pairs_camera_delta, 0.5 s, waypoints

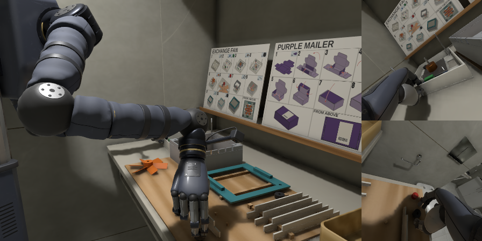R 41 220 597, 3 98 22, -9 22 -97, 33, tips 14 23 124, 24 70 126, 7 71 125, -10 41 66, -21 39 60. L -81 98 1251, 44 77 46, -68 62 -39, 0, tips 13 -52 119, 16 -62 124, 7 -45 63, -10 -43 56, -22 -42 51. Base. Camera 1189, -3 -98 -22

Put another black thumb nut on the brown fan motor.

R: position x=+0 y=+17 z=+5 rotation rx=-0.2 ry=+0.4 rz=+0.6 grip=-16 thumb thumb_x=+1 thumb_y=+6 thumb_z=+0 index index_x=+0 index_y=-9 index_z=+0 middle middle_x=-1 middle_y=-8 middle_z=+0 ring ring_x=+0 ring_y=+0 ring_z=+0 little little_x=+1 little_y=+0 little_z=-1 | L: position x=-1 y=+9 z=+3 rotation rx=-0.4 ry=-0.3 rz=+0.7 thumb thumb_x=+12 thumb_y=-28 thumb_z=-19 index index_x=+15 index_y=+54 index_z=-42 ring ring_x=+0 ring_y=+0 ring_z=+0 little little_x=+0 little_y=+0 little_z=+0
